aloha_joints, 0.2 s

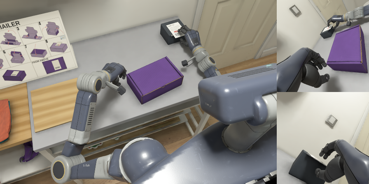R joints 27 30 -27 69 -41 5 55, 731 -258 876, 88 4 -47, 47 2 88, 35, tips 15 22 124, 24 72 125, 6 72 126, -10 40 67, -21 39 60. L joints 57 63 -61 106 77 -72 -10, 507 158 942, 18 -19 -97, -68 69 -26, 20, tips 15 -29 125, 21 -64 125, 4 -65 125, -12 -65 122, -27 -67 109. Torso joints 470. Base. Camera -72 270 1715, 53 -17 -83, -34 -94 -2
[1.001, 1.092, -1.058, 1.847, 1.336, -1.249, -0.175, 0.21, 0.015, -0.029, 0.125, 0.021, -0.064, 0.125, 0.004, -0.065, 0.125, -0.012, -0.065, 0.122, -0.027, -0.067, 0.109, 0.468, 0.530, -0.470, 1.202, -0.719, 0.087, 0.963, 0.37, 0.015, 0.022, 0.124, 0.024, 0.072, 0.125, 0.006, 0.072, 0.126, -0.010, 0.040, 0.067, -0.021, 0.039, 0.060, 0.470, 0.000, 0.000, 0.000]

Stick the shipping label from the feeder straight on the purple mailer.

[1.001, 1.092, -1.058, 1.847, 1.336, -1.249, -0.175, 0.21, 0.015, -0.030, 0.125, 0.021, -0.065, 0.126, 0.004, -0.065, 0.126, -0.012, -0.066, 0.122, -0.027, -0.066, 0.109, 0.468, 0.530, -0.471, 1.202, -0.719, 0.087, 0.963, 0.27, 0.015, 0.026, 0.124, 0.024, 0.067, 0.125, 0.006, 0.066, 0.126, -0.010, 0.040, 0.066, -0.021, 0.039, 0.060, 0.470, 0.000, 0.000, 0.000]
